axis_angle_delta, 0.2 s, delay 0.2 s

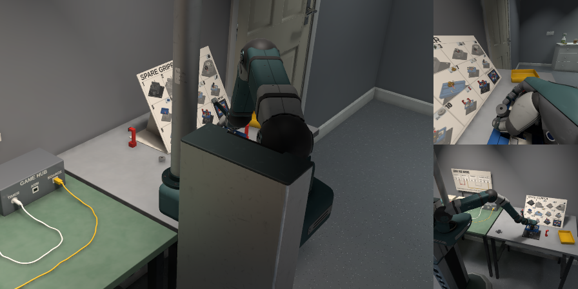R 591 528 105, 1 70 -72, 100 -1 0, 21, tips 16 22 124, 16 72 126, 6 44 69. Base. Camera -866 -459 1017, 72 49 -49, 59 -81 6

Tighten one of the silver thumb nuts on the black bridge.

position: 0.0 0.1 0.2; rotation: -0.84 -0.04 0.54 13.1; thumb: 0.0 -0.1 0.0; index: -0.1 0.0 0.0; middle: 0.0 0.0 0.5
base: 0.0 0.0 0.0
